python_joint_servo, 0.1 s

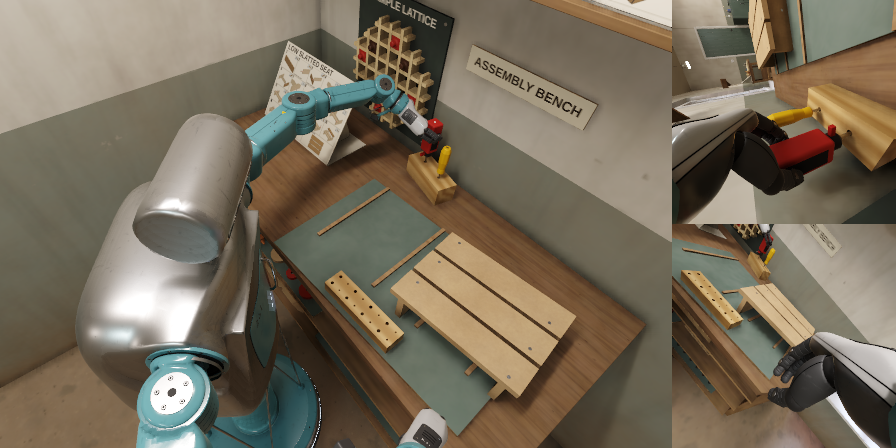R joints 93 81 -74 125 97 -63 -2, 418 -280 223, 1 0 -100, 70 71 0, 17, tips 15 30 124, 24 63 125, 7 63 125. L joints 88 65 -84 40 143 -51 -136, 627 602 188, 74 30 -61, -35 94 4, 36, tips 16 -21 124, 24 -73 126, 6 -71 125. Torso joints 315. Base. Camera 282 -412 959, 2 64 -77, 100 -4 0
right.servo_j([1.616, 1.418, -1.291, 2.173, 1.696, -1.095, -0.034])
right.gripper.move(0.017)
right.move_thumb(0.015, 0.030, 0.124)
right.move_index(0.024, 0.063, 0.125)
right.move_middle(0.007, 0.063, 0.125)
left.servo_j([1.536, 1.132, -1.467, 0.703, 2.495, -0.895, -2.375])
left.gripper.move(0.036)
left.move_thumb(0.016, -0.021, 0.124)
left.move_index(0.024, -0.073, 0.126)
left.move_middle(0.006, -0.071, 0.125)
torso.move(0.315)
base.move(0.000, 0.000, 0.000)

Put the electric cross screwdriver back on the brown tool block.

right.servo_j([1.615, 1.415, -1.292, 2.172, 1.695, -1.096, -0.032])
right.gripper.move(0.018)
left.servo_j([1.518, 1.125, -1.458, 0.693, 2.502, -0.890, -2.392])
left.gripper.move(0.020)
left.move_thumb(0.020, -0.057, 0.111)
left.move_index(0.021, -0.052, 0.120)
left.move_middle(0.006, -0.053, 0.118)
